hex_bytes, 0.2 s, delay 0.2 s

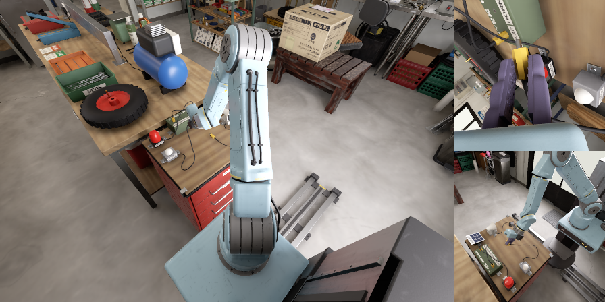R -161 626 653, -47 70 54, 40 71 -58, 13. Camera 1494, 0 79 62, 100 0 0

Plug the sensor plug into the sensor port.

83474F8557F180BB80FFF
